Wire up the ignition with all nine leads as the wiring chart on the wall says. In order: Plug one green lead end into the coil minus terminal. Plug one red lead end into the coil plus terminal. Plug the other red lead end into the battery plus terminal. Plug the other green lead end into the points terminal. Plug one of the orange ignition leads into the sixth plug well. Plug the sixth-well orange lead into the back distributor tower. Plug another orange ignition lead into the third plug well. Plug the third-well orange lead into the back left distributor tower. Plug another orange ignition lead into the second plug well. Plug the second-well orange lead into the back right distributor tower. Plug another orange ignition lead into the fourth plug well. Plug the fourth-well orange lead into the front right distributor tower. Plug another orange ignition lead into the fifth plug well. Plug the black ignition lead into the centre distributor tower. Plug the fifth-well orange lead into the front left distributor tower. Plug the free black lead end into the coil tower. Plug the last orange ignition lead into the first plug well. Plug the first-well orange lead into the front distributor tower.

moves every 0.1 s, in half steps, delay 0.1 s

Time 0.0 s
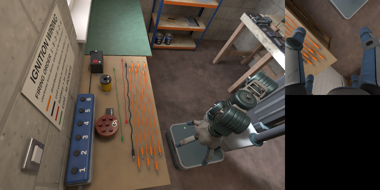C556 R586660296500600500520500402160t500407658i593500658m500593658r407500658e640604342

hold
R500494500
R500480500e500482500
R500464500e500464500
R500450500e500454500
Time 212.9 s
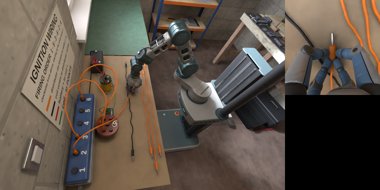C556 R511719404499600500545500411016t500479656i520500656m500514658r486500659e559600413

R503504504501500498500m500466476
hold
R502490501497500501500
R504466497492502503500
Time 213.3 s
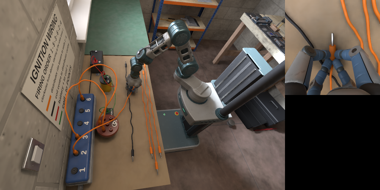C556 R511719404500600500545500411013t500482655i519500656m500513658r487500658e559600413

R500438482480502510500t500515492i475500485m500469479r531500479
R499422462463504518500t500511494i480500489m500475484r526500484
R492416438451506523500t500513493i477500487m500472481r529500481
R486418422446506525500t500516492i474500485m500469479r532500479
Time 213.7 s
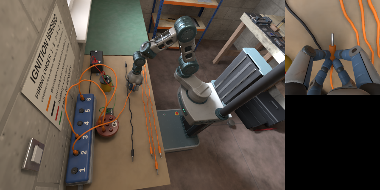C556 R510706399490598482543488411013t500481655i519500656m500513658r487500658e572595420

R476420411446504525500t500518490i472500482m500466476r534500475
R467422407447504523500
R458426407447504523500r534500476
R451432408447504523500
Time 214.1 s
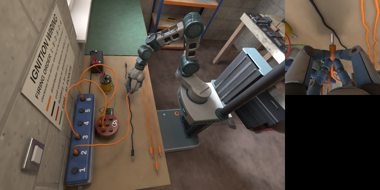C556 R504689380473582449545464418013t500482655i519500656m500513658r487500658e576594423

R444436409448504521500
R436442407448504521500
R430450406445502522500
R423460407445502522500
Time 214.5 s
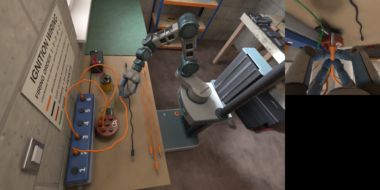C556 R492676360461554425550444434013t500482655i519500656m500513658r487500658e564598422

R421478411445502522500
R421500415445502522500
R434524430450504520500
R453542451462504515500
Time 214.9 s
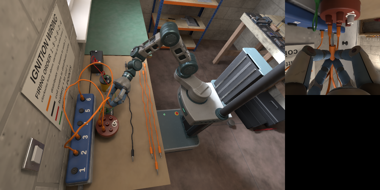C556 R476672342456517412559431457013t500482655i519500656m500513658r487500658e541617417

R476540471475502510500
R491522487487502505500
Rt500515492i475500485m500469479r531500479
Rt500511495i480500490m500475485r526500484
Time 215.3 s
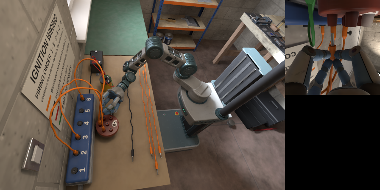C556 R471677337454500411562429467013t500482655i519500656m500513658r487500658e533629414

hold
R500502500
Ri480500489
hold
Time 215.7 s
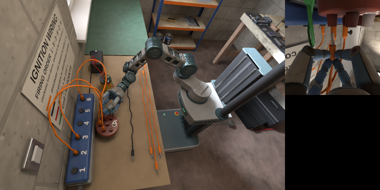C556 R472677337454500411562429467013t500481656i519500656m500513658r487500658e533629414

hold
hold
hold
R500506500496500503500e503518504
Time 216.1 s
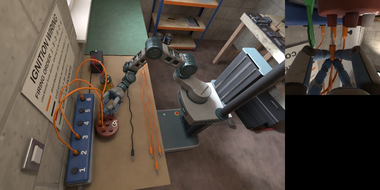C556 R472677337454500411562429467013t500481656i519500656m500513658r487500658e533629414

R499512502496500505500e499534506
R499512502e502528505
R500510500t500513494i478500488m500473483r527500483
R501512498t500515492i475500485m500470480r530500480
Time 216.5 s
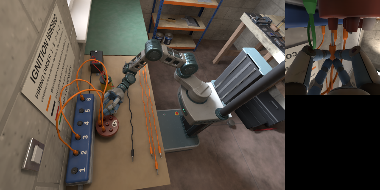C556 R471679337454497411564430469013t500481656i519500656m500513658r487500658e533633415

R500512500t500517491i473500483m500468478r533500477
R500516500t500518490i471500482m500466476r534500476
R502520501e501522503
R500520500t500515492i475500485m500469479r531500479e501526503
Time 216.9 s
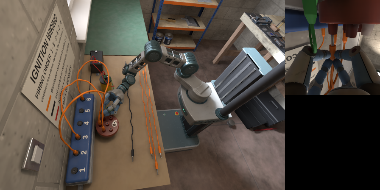C556 R472682337454497411564430469013t500482655i519500656m500513658r487500658e533636415

R500518500t500511494i480500489m500475484r526500484e505522503
R500514500t500508497i486500493m500480489r520500489e504514502
R500512500501500498500t500504499i492500497m500486493r514500493e502504501
Rt500502500i495500498m500490495r511500495e494502499
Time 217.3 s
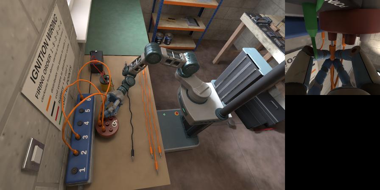C556 R472685337454497411564430469014t500481656i519500656m500514658r487500659e534639416

Rt500503499i493500497m500488494r512500494
Rt500505498i491500496m500486493r514500493
Ri490500495m500485492r516500492
Rt500506497i489500495m500484491r517500491
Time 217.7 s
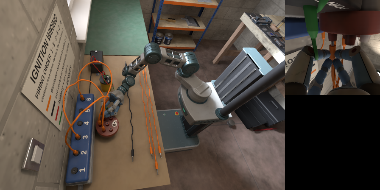C556 R472685337454497411564430469015t500480656i520500657m500514659r486500659e533639416

Ri490500495m500485492r515500492
Rt500502499i495500498m500495496r506500495
R500502500t500497501i502500500m500506498r494500498
Rt500495501i505500501m500510499r490500499
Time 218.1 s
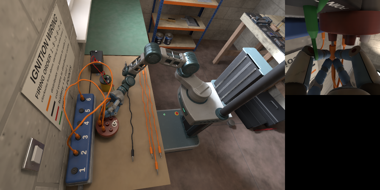C556 R472685337454497411564430469016t500480656i520500656m500515658r485500658e533639416

Rt500495501i505500501m500510499r490500499
Rt500496501i505500501m500507500r493500500
Rt500497501i503500501m500503500r497500500
Ri501500500
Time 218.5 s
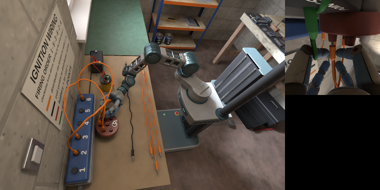C556 R472685337454497411564430469031t500475657i525500657m500525657r475500657e533639416

Ri499500500
hold
R500500500503500499500
R500498500506500496500t500501500
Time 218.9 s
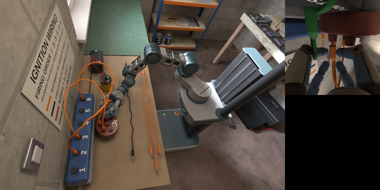C556 R472685337454497411564430469032t500474658i525500658m500525657r475500657e533639416

R499496497510500494500
R499496497512500494500
R499496497512500494500t500501499
R499496497512500493500
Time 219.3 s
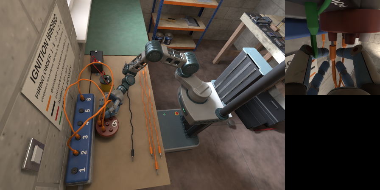C556 R471685337454505411562430464031t500475658i525500658m500525657r475500657e535632415

R499496497512500493500
R499496497512500493500
R499496497512500493500
R499494497512500494500
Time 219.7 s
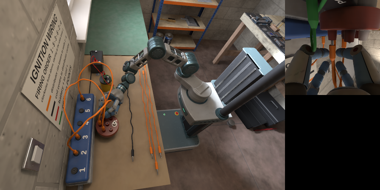C556 R471684336455515412558430458031t500475657i525500658m500525657r475500657e537625414

R499494497512500494500
R499496497512500493500
R499498497512500494500
R500498500
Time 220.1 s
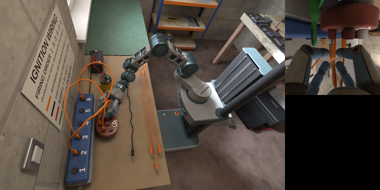C556 R471684336456524414555431453031t500475657i525500658m500525657r475500657e540620413

hold
hold
hold
Rt500504500i495500500m500496500r504500500
Rr505500500
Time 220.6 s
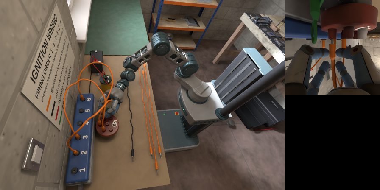C556 R471683336456526414555432451029t500476657i524500658m500524657r476500657e540619413

Rt500504500i495500500m500496500
Rt500499500i500500499m500496500r505500500
Ri500500499m500496500r505500500
Rm500496500r505500500
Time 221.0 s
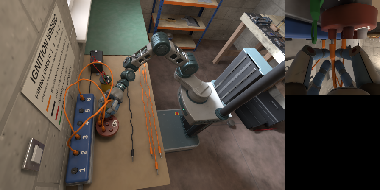C556 R471683336456526414555432451023t500477657i523500658m500519657r482500657e540619413

Rm500496500r505500500
Rm500496500r505500500
Rm500495500r505500500
Rm500494500r506500499
Rm500493499r507500499
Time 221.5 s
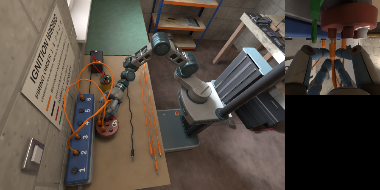C556 R471683336456526414555432451021t500476657i523500658m500517659r485500659e540619413

Rt500503499i494500498m500492496r509500496
Rt500515493i477500488m500475485r525500484
Rt500524486i464500476m500462471r539500470
Rt500524485i462500473m500459468r541500467
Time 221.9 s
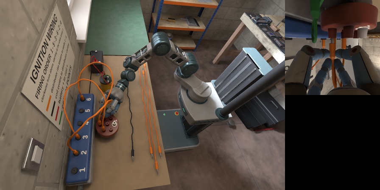C556 R471683336456526414555432451014t500481656i520500656m500514658r487500658e540619413

R498506499t500517491i470500481m500468477r534500476
R498512499503500499500t500519489i467500478m500464473r537500472
R498518499t500522487i464500474m500461469r540500467
R498524499504502497500t500523486i462500472m500460467r542500465
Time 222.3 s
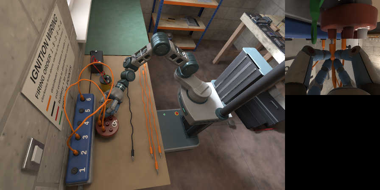C556 R471684336456526414555432451012t500482655i519500656m500513657r488500658e540619412

R498528499
R499532497t500519489i466500477m500463472r538500471
R499532497t500516492i471500482m500468478r534500476
R499528497t500512494i476500486m500473482r529500481
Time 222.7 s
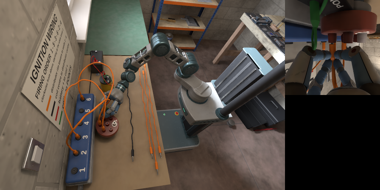C556 R471687336455527415554432451012t500483654i518500656m500513657r488500658e539621412

R499528497t500509496i481500490m500478487r523500486
Rt500505498i487500494m500484491r518500490
Rt500501500i493500497m500490495r512500494
Rt500500501i495500498m500492496r510500495
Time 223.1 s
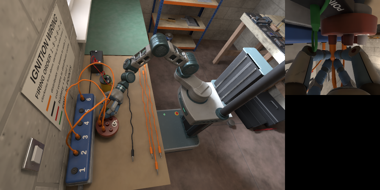C556 R471687336455526414554432451013t500482655i519500656m500514658r487500658e538622412

hold
R499526497t500501500
Rm500490495
hold
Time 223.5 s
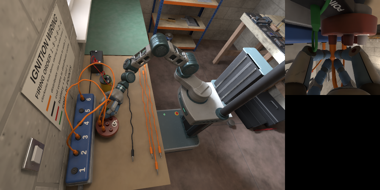C556 R471687336455526415554432451015t500481656i519500656m500515658r486500659e539621412

hold
hold
hold
hold
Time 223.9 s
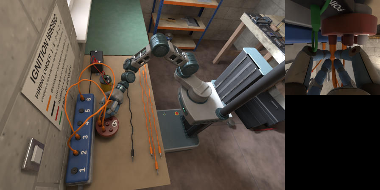C556 R471687336455526415554432451015t500481656i519500656m500515658r486500659e539621412

R499514497i495500498m500491496r510500495
R500504500t500498500i499500499m500498497r503500497
R500504500t500494502i504500501m500507499r493500499
Rt500493501i506500501m500511499r488500499
R500504500t500494502i507500501m500511500r489500499
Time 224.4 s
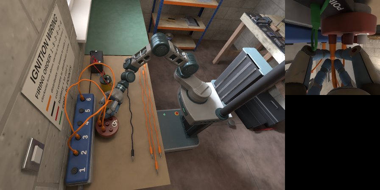C556 R471687336455528415553432450022t500478657i521500657m500518657r482500658e539620412

R501500503t500496501m500506500
R515492520t500497501i502500500r497500500
R531484537500500496500t500498500
R551476527500506478500
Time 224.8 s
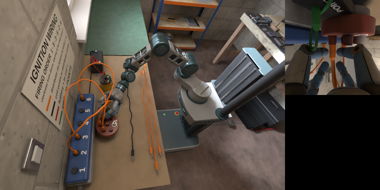C556 R473686338456528415553432450035t500472658i527500657m500526657r473500657e542618415

R568472502500512458500
R586468477501518447500t500501500r501500500
R601466471503520444500t500502500
R609468468503522444500
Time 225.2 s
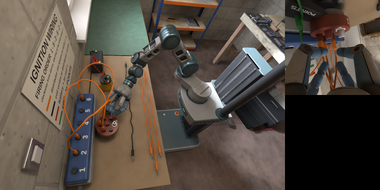C556 R488681339457541419527420446035t500472658i527500657m500526657r473500657e558601412

R610470464505526444500
R609474462504528446500
R608476461505530449500
R601482460505532449500
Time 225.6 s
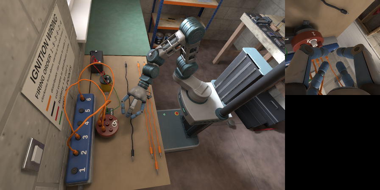C556 R510675332462558427485419443034t500474658i527500657m500526657r474500657e580590409

R595486459506534450500e564494520
R587490458507536452500
R582494459508538455500
R572502457508540455500
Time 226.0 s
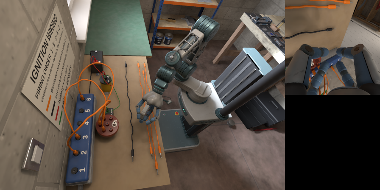C556 R530673325468572439446433449034t500474658i527500657m500526657r474500657e590590412

R565510458509542458500
R555514460510544460500
R548520461510544460500
R537526460511546463500
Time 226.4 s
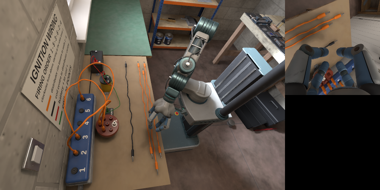C556 R543675316475585453416457467034t500474658i527500657m500526657r474500657e586590405

R529532463512548466500
R519538465513548468500
R512544466515548469500
R502550468516550472500
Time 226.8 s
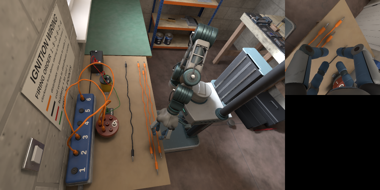C556 R548683309483593468402481496034t500474658i527500657m500526657r474500657e580590388

R494554471517550475500
R489560472518550477500
R483564476518552480500
R479566479519552483500
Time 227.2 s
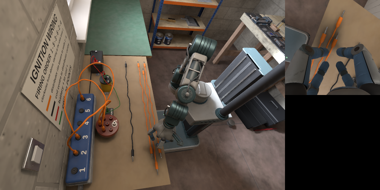C556 R547695304492599485405497530034t500474658i527500657m500526657r474500657e574594368

R479566483519548485500
R486558489514536489500
R489546495510524494500
R495524497505512498500
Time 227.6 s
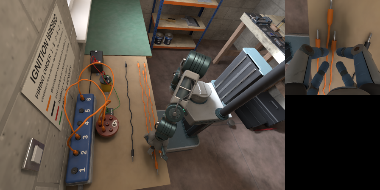C556 R544707301500600499418501558034t500474658i527500657m500526657r474500657e567600354

hold
hold
hold
R499500502
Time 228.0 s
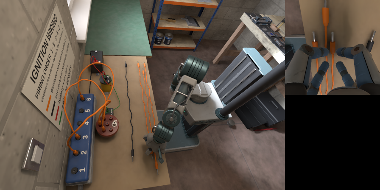C556 R543709301500600500420500560034t500474658i527500657m500526657r474500657e567601353

R499504502
R499520502
R499536502499498502500
R497538501
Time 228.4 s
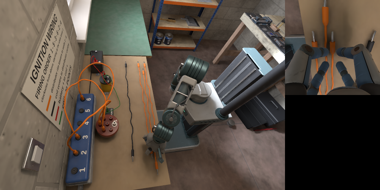C556 R543712301500600500420500560034t500474658i527500657m500526657r474500657e566602351

R496532500
R494524499
R494518499
R496510500
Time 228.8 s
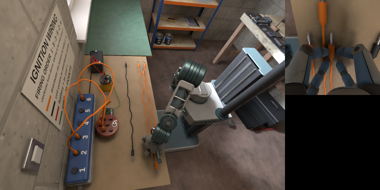C556 R542718301500600500420500559033t500474657i527500657m500526657r474500657e565604349

hold
hold
R497490501
R499470502
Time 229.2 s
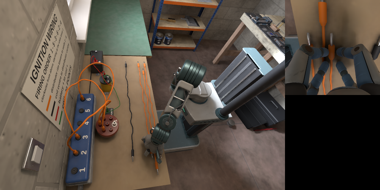C556 R542718301500600500419500559033t500474657i527500657m500526657r474500657e565604350

R502456501
R504454502
R500472500
hold
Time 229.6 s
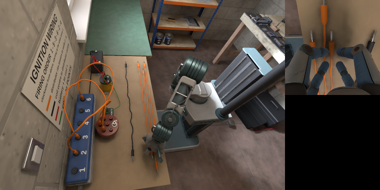C556 R542710301499600500420500560034t500474658i527500657m500526657r474500657e567601353

R500500500
hold
hold
R497506521
R492514540499502497500
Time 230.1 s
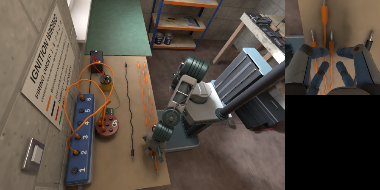C556 R542710301499600500420500560034t500474658i527500657m500526657r474500657e567600354

R489522546
R491526533
R498528517
R499524506
